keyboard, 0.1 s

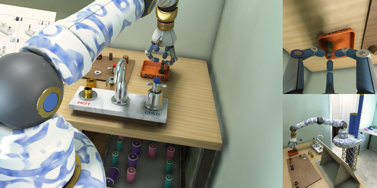R 127 454 1002, 8 98 20, -62 -10 78, 27, tips 0 -22 133, 19 11 132, -18 11 132. Base. Camera 1372, 5 52 85, 100 -10 0

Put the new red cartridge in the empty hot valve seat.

> a3 r9 s3
